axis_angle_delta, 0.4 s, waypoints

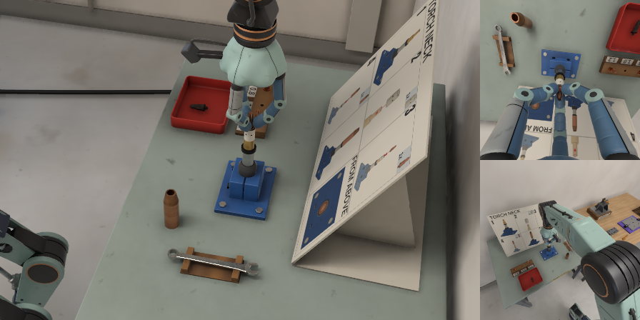R 540 -121 156, 0 0 -100, 54 84 0, 5, tips 0 -11 146, 8 6 146, -9 5 146. Camera 526 -1018 907, 0 73 -68, 100 3 4

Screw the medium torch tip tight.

position: -0.1 -0.1 0.0; rotation: 0.00 0.00 -1.00 51.7; gripper: 0.0; thumb: 0.0 1.0 -0.5; index: -1.1 -0.8 -0.7; middle: 1.2 -0.8 -0.7
